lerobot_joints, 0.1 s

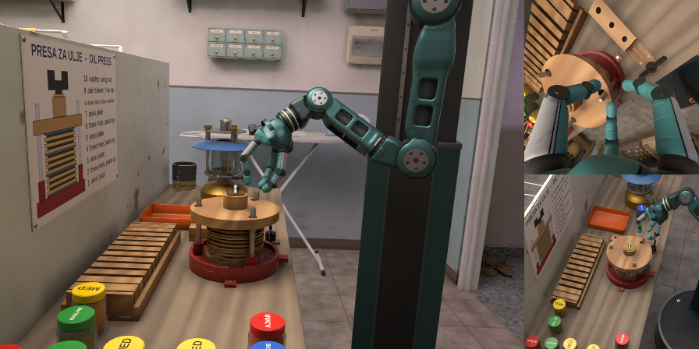R joints 93 -5 128 29 -71 156, 146 -361 140, 21 -26 -94, -41 85 -32, 38, tips 0 -27 153, 24 14 152, -24 14 153. Torso joints 739. Base. Camera 1172 -85 374, -95 -25 -20, -26 96 4
{"j1.pos": 92.8, "j2.pos": -5.3, "j3.pos": 128.1, "j4.pos": 29.4, "j5.pos": -70.9, "j6.pos": 156.3, "grip.pos": 26, "thumb_x.pos": 0.0, "thumb_y.pos": -27.3, "thumb_z.pos": 152.5, "index_x.pos": 23.7, "index_y.pos": 13.7, "index_z.pos": 152.3, "middle_x.pos": -23.9, "middle_y.pos": 13.8, "middle_z.pos": 152.6, "t1.pos": 738.7, "forward.pos": 0.0, "left.pos": 0.0, "turn_left.pos": 0.0}

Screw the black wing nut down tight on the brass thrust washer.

{"j1.pos": 95.1, "j2.pos": -5.9, "j3.pos": 123.2, "j4.pos": 24.2, "j5.pos": -71.3, "j6.pos": 155.9, "grip.pos": 26, "thumb_x.pos": 0.0, "thumb_y.pos": -27.1, "thumb_z.pos": 152.2, "index_x.pos": 23.8, "index_y.pos": 13.9, "index_z.pos": 152.4, "middle_x.pos": -24.0, "middle_y.pos": 14.0, "middle_z.pos": 152.9, "t1.pos": 738.7, "forward.pos": 0.0, "left.pos": 0.0, "turn_left.pos": 0.0}
